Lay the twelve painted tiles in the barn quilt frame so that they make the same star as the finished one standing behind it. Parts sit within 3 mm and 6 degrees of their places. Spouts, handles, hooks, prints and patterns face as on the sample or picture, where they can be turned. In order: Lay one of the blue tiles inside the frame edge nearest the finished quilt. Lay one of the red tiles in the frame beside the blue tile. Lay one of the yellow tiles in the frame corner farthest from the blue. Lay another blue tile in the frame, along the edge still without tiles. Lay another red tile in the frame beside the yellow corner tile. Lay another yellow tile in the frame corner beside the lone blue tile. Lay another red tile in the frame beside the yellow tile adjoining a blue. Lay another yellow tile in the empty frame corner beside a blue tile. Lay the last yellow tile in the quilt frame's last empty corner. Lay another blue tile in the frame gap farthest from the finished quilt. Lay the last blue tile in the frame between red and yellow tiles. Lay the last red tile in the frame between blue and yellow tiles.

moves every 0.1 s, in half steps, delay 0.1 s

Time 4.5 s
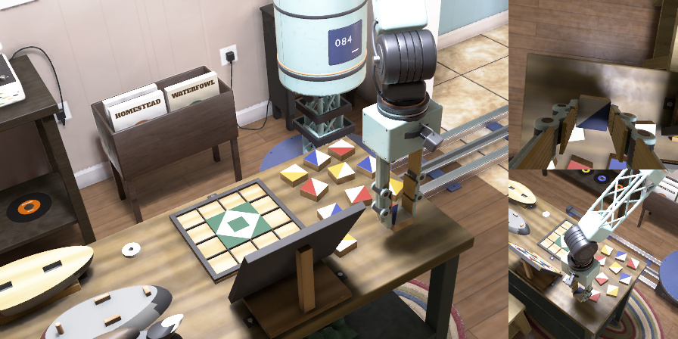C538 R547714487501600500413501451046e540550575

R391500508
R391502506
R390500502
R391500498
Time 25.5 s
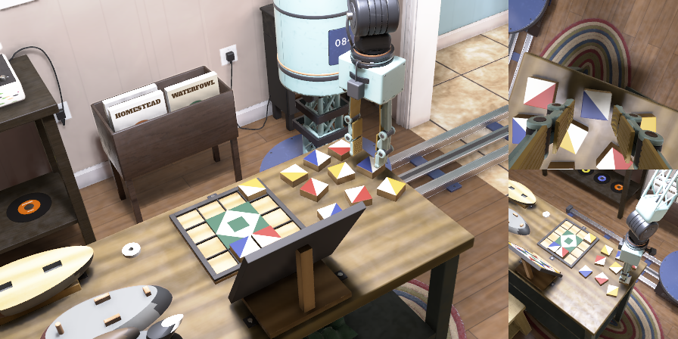C538 R547722545499600500569501427060e544528592

R504502501
hold
R500500500500500498500
hold
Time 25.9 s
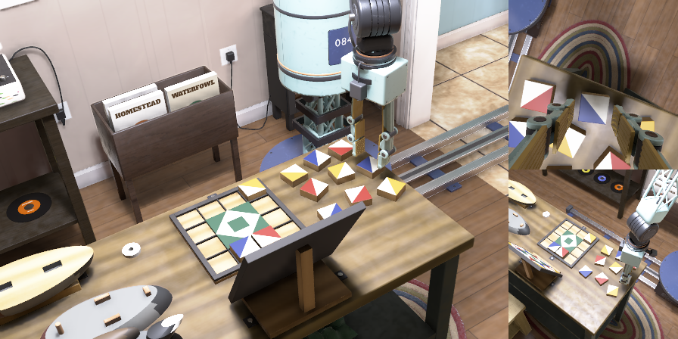C538 R547722546500600500569500428060e544529591

hold
R500512498
R500524500
R502528500
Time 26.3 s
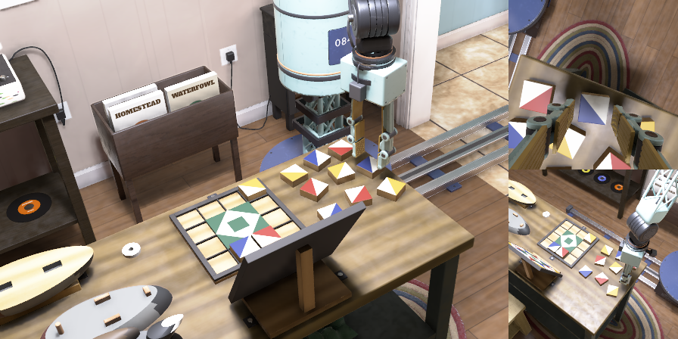C538 R547724546500600500569500428060e544530590

R502522500500500500483
R500514498
R500510500
hold
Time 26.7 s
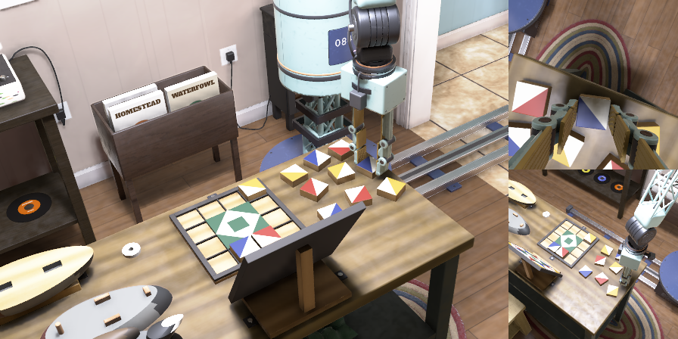C538 R547728545500600500569500428047e544533588

hold
hold
R500502500500500500494
hold
hold
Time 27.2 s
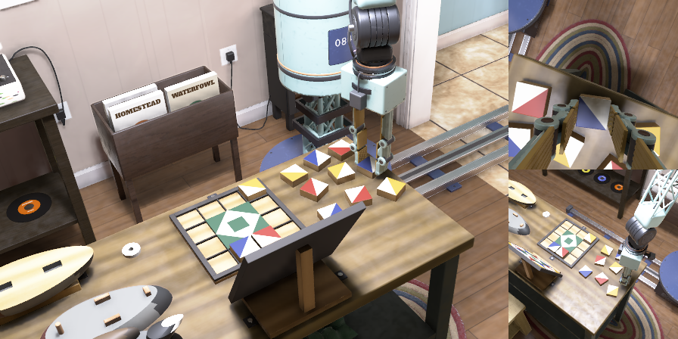C538 R547728546500600500569500428046e544533588

R500484500
R500466498
R493450497500504500500
R488450492500510500500
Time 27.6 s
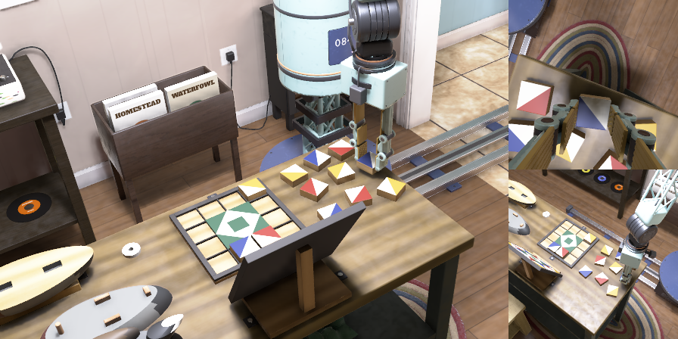C538 R547722545500600500568500427046e544528592

R475458489500520500500
R461468482500530500500
R445482474502536500500
R433492466500540500500
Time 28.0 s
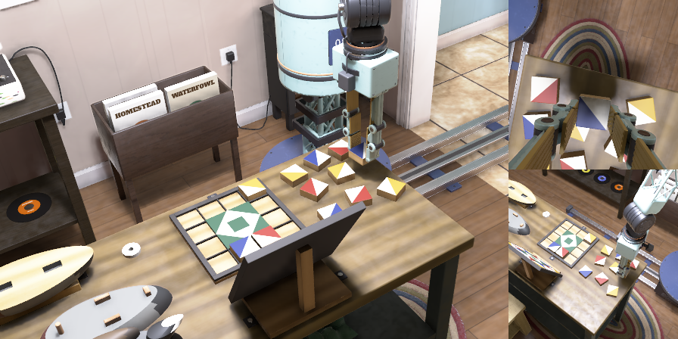C538 R539714542500600500553500415046e538525595

R422498462500540502500
R415500460498540502500
R415500458498540502500
R413500458498540502500
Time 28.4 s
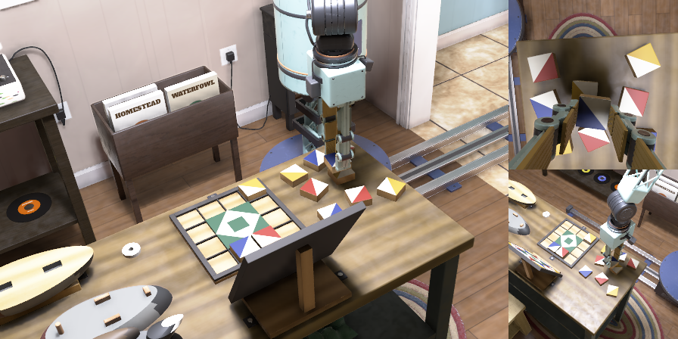C538 R522714533501600501525501403046e526528592

R413498460498540502500
R415500460498540502500
R415502458498540502500
R415502458498540502500
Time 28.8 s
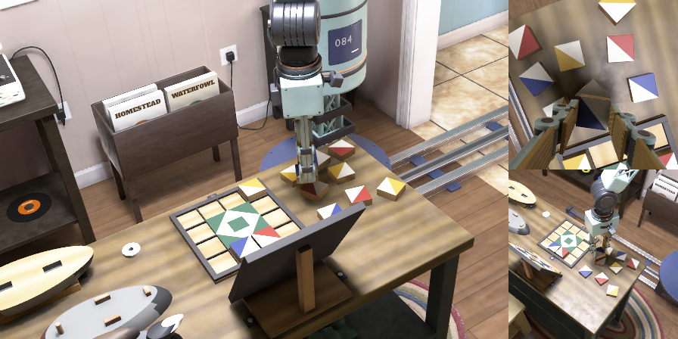C538 R502714524501600501492501400046e514532590

R415500458498540502500
R415500460499540504500
R415500458499538504500
R413500458497538503500
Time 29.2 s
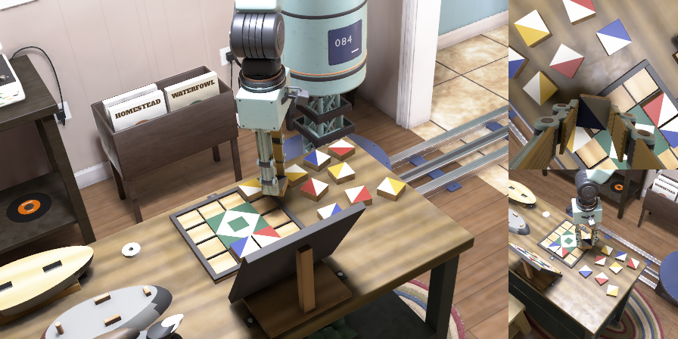C538 R486714516501600502467502406046e504538587

R413500458497540503500
R415500460498540502500
R415504458498540502500
R417506457498540502500
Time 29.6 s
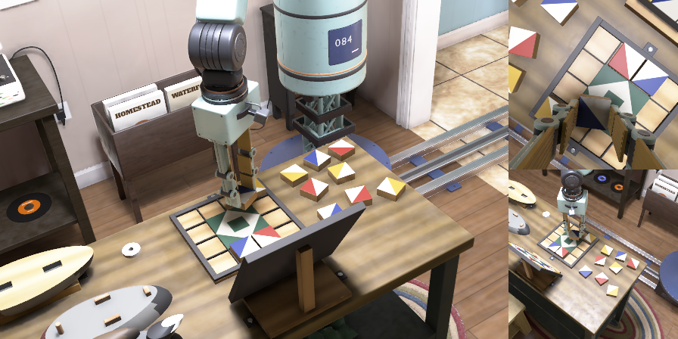C538 R468714507502600502441502419046e493545584

R422508462497540503500
R431512466497540503500
R443516474497538503500
R456518477498532502500
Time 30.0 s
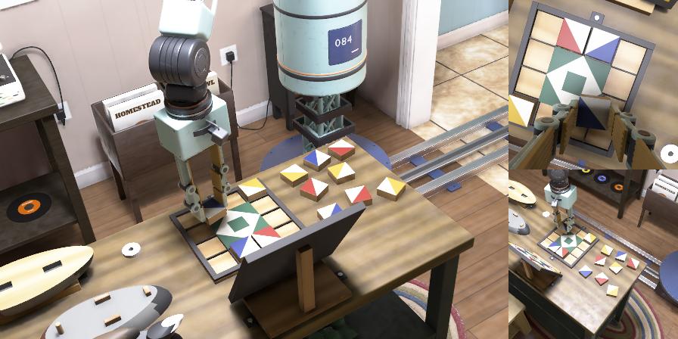C538 R453716500502600501420502440046e484554582

R472518486498524502500
R484514493498516502500
R495504497
hold
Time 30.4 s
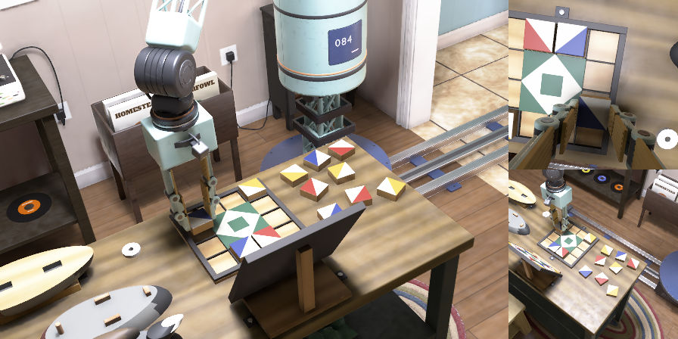C538 R449719498501600500413501451046e482557581

R500500500500500502500
R500500500
hold
R500502500
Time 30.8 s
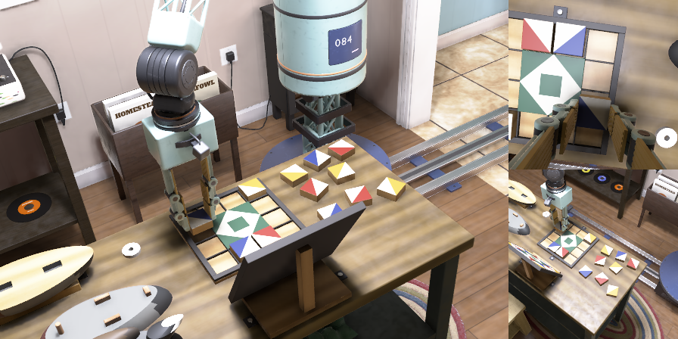C538 R449719498500600501413501451046e482557580

R500512500
R502522498
R502528498
R500524500
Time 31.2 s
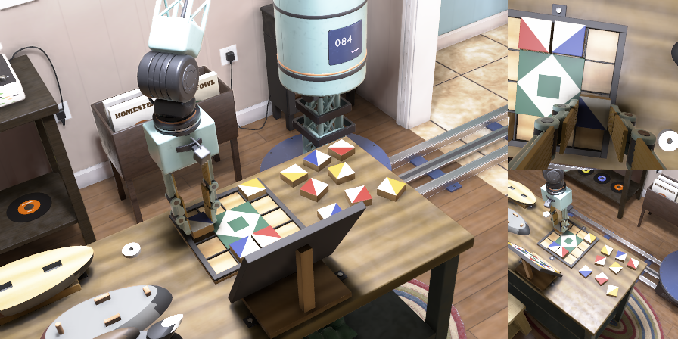C538 R449723498500600501413501451046e482560579

R500518500
R500512502
hold
hold
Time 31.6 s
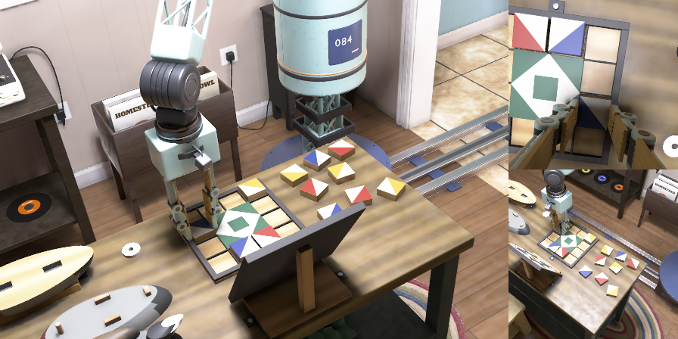C538 R449726498500600501413501451046e481561578

R500502498
hold
R500502500500500498513
R500502500
R500502500500500500500
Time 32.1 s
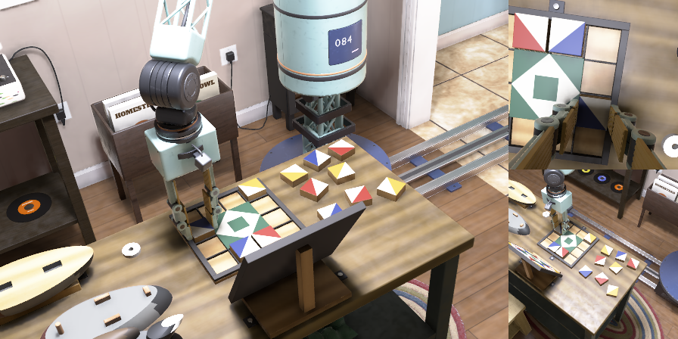C538 R449726498501600500413501451060e481561578

hold
hold
hold
R500488500
R502476502
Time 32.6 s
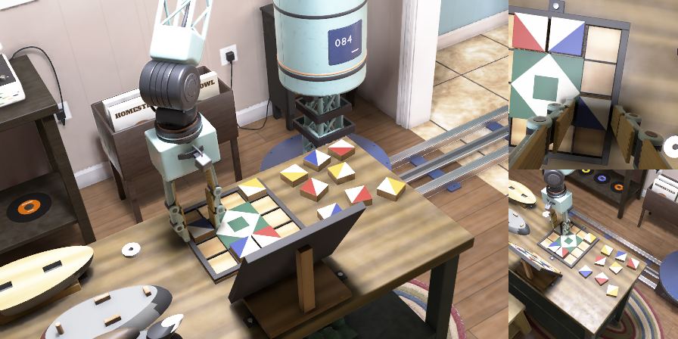C538 R449726498501600500413501451060e481561579

R509466504500498500500
R521466510500496500500
R542472521500490500500
R564480531500486500500
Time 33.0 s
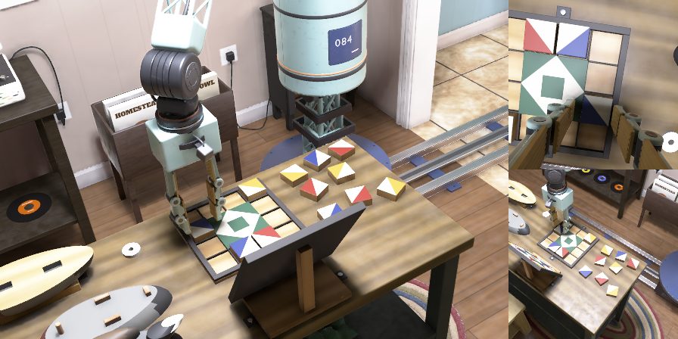C538 R452719499501600500414500449060e485554581

R585488538502484500500
R598494545502484500500
R604498550502484500500
R606498552502484500500
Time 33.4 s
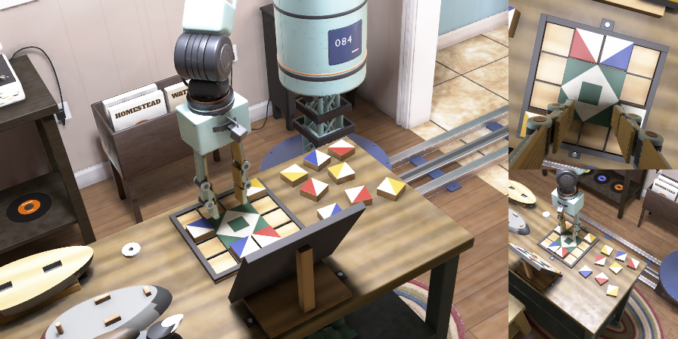C538 R471717508500600499421499439060e496544585

R606500550504482499500
R606502550503482497500
R606508550503482497500
R601512549503484497500
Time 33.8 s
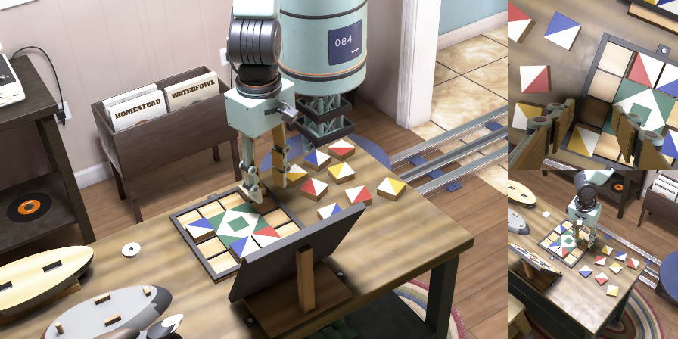C538 R493717519499600499429499429060e510536587

R589518541503484497500
R571518535502486498500
R550516523502490498500
R532512515502494498500
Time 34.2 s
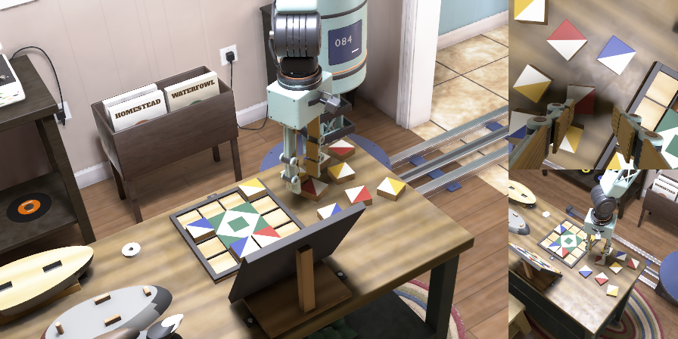C538 R510721527499600499437498422060e519534587

hold
R502502502
R500498500502500498500
hold
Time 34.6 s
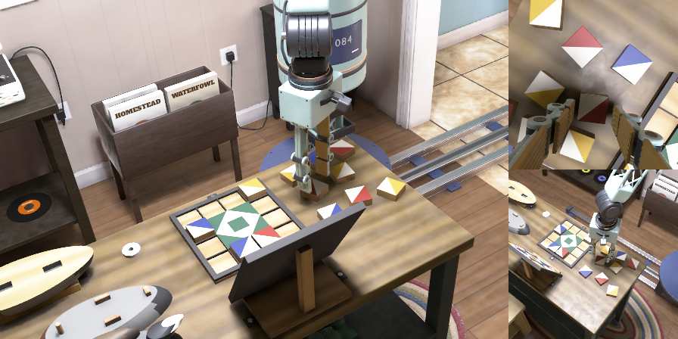C538 R513722528499600500439499421060e520535587

R500502498
R500512498
R500522498
R500526500
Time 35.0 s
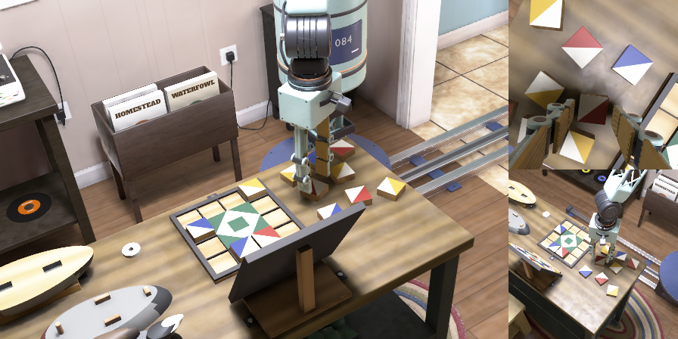C538 R513723528500600500439500421060e520536585

R500524500500500500483
R500518500
hold
R500502502
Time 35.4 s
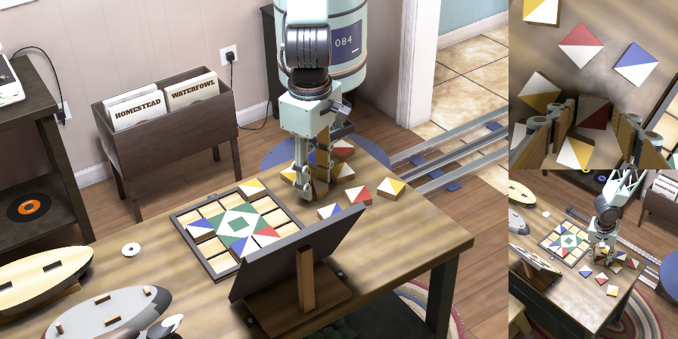C538 R513728528500600500439500421056e520539583

hold
hold
hold
R500500498500500500494
hold
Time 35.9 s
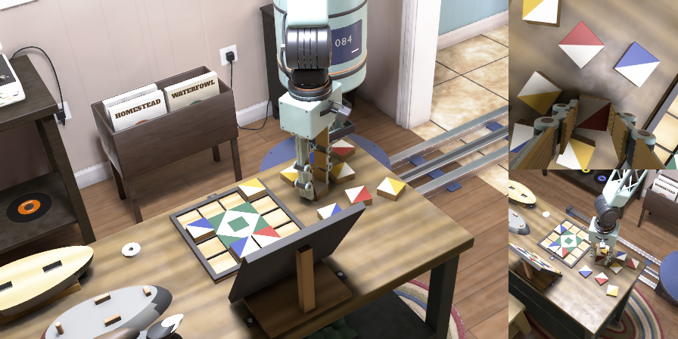C538 R513728528500600500439500421047e520539583

hold
hold
hold
R500482502
R500464500
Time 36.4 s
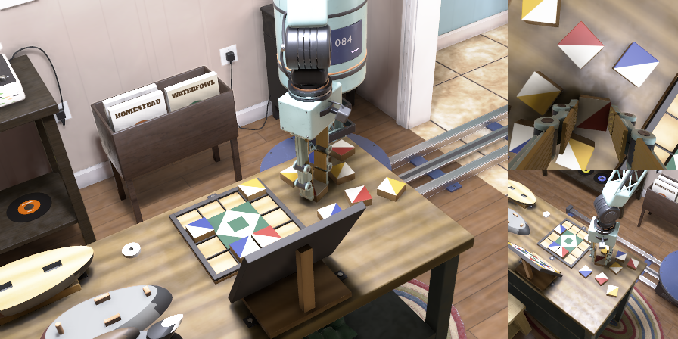C538 R513727528500600500439500421046e520538584

R493450497500504500500
R482452492502508500500
R460460485502516500500
R438474479502524500500
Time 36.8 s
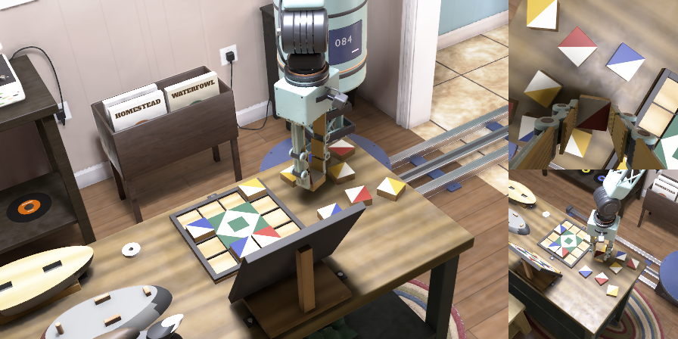C538 R507716526500600500432500426046e518532589

R415494470500530500500
R404504464500532500500
R412512466498530500500
R431516475498528502500
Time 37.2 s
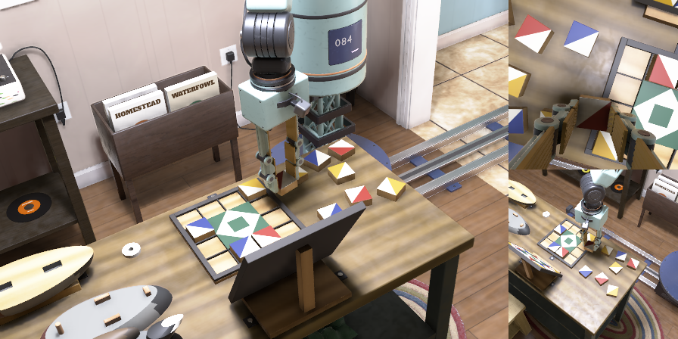C538 R489717519502600501418502443046e505537587

R455516483497522505500
R473514490497514505500
hold
hold
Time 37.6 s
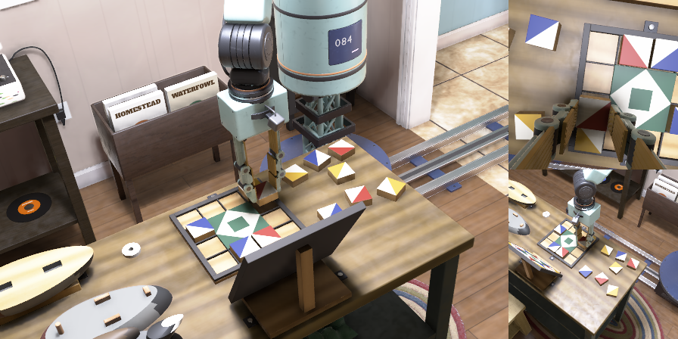C538 R484719517500600500413501451046e502540586

hold
hold
R500512498
R500522498502500500500
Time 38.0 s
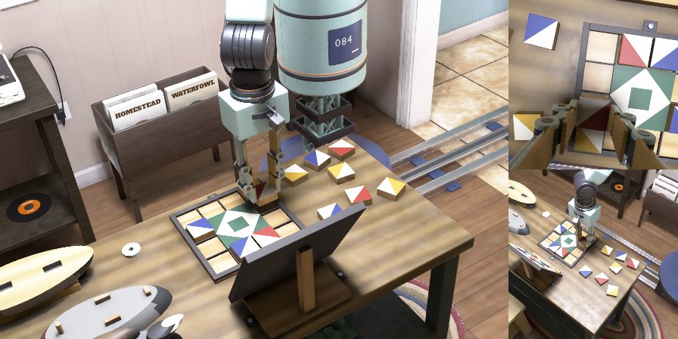C538 R484720518500600500413500451046e502541585

R500530500
R500524500
R500516500
R500512500
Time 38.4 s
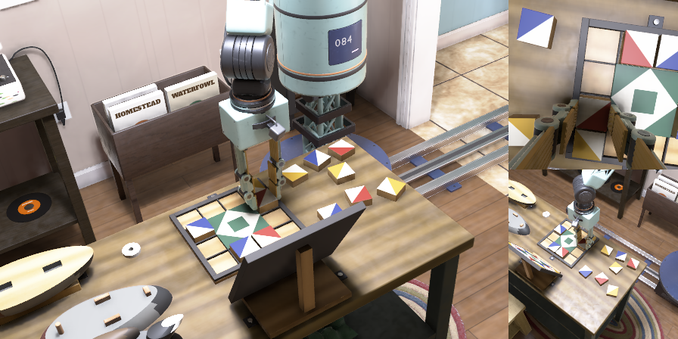C538 R484725517500600501413501451046e501544583

hold
hold
hold
R500502500500500500513
hold
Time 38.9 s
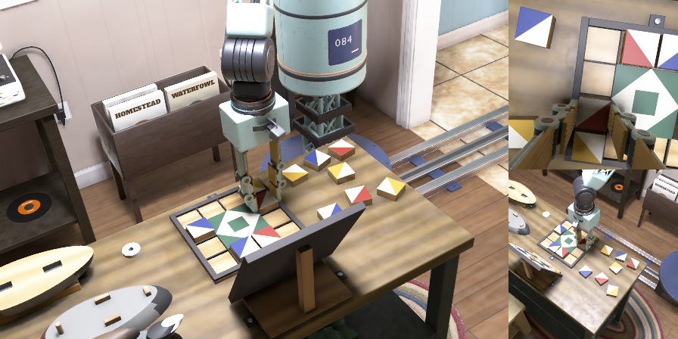C538 R484726517500600501413500451046e501545582

hold
hold
hold
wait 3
R500488500
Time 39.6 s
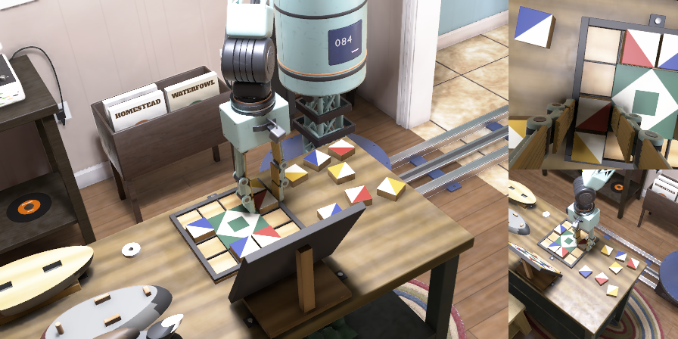C538 R484726517500600501413500451060e501545582

R500476502
R507466505
R519466510500502500500
R537470518500504500500
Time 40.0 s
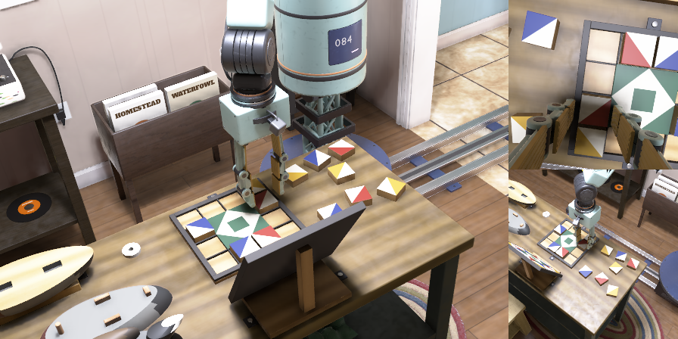C538 R486720518500600500413500451060e503540585

R556478528500504500500
R574488539500504500500
R586494546502506500500
R591498547502506500500
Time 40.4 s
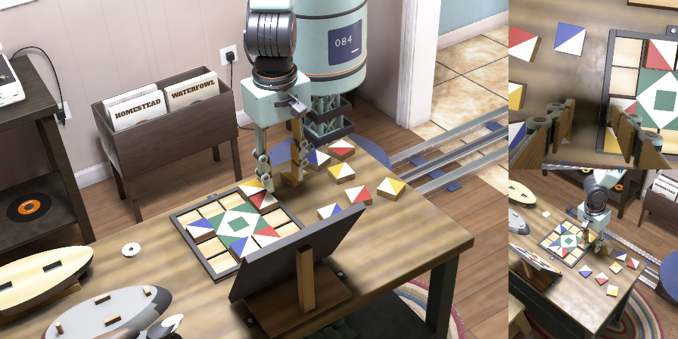C538 R500717526499600500411499454060e512533589

R591502547502506498500
R591508549502506498500
R589512548502506498500
R579516542502506498500
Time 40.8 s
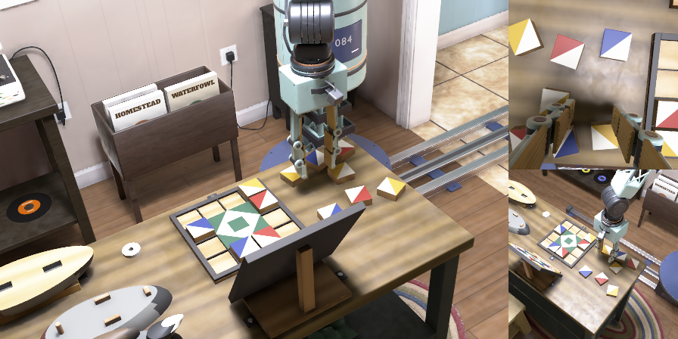C538 R519718536499600499409499458060e525529591

R563518533503506497500
R542516523
R526514515502502498500
R512508506
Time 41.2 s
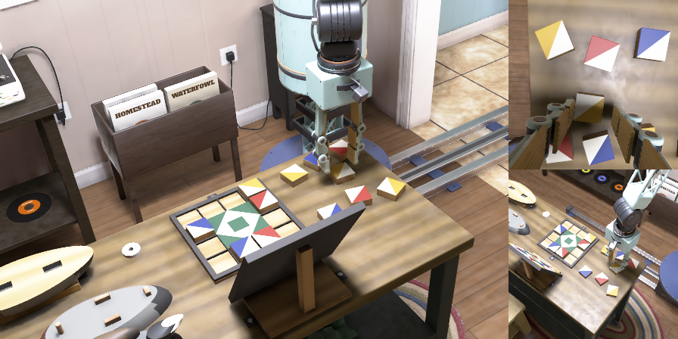C538 R529721541499600500408499461060e531529590

hold
R500500500
hold
R500502500
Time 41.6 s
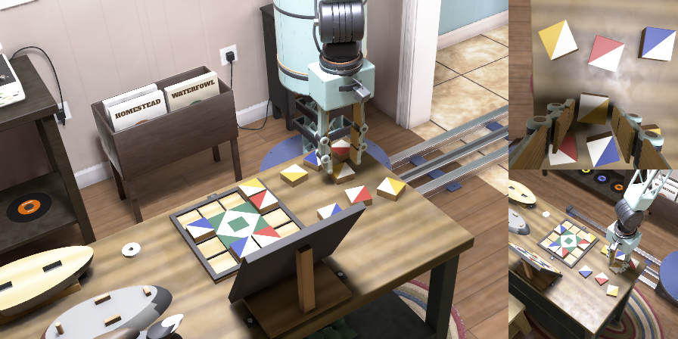C538 R530722542500600500408500461060e531530590

R498512500
R498522500
R500526500
R500522500500500500483
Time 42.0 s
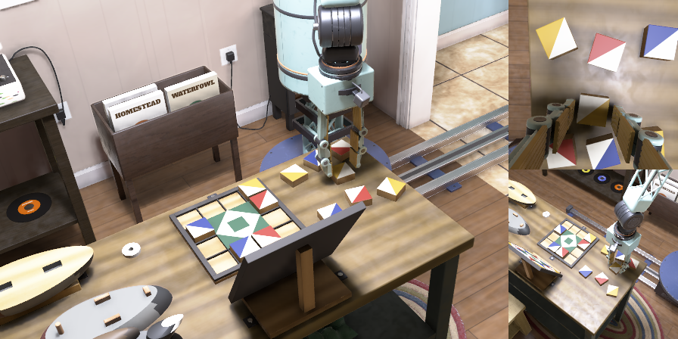C538 R530726542500600500408500461060e531532588

R500516500
hold
R500502500
hold
